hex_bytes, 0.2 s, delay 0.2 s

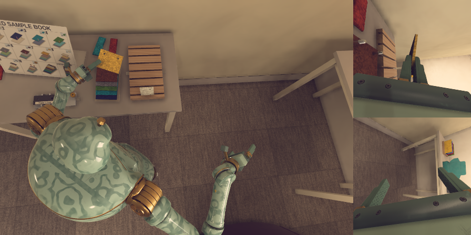R 406 897 90, 65 53 54, 51 -84 20, 110. L -322 946 554, 72 -2 69, 22 -94 -25, 6. Base. Camera 1102, 10 96 26, 100 -10 0

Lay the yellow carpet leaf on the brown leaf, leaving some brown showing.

8008008008008008000008276F078C8378F969CFF0800800800
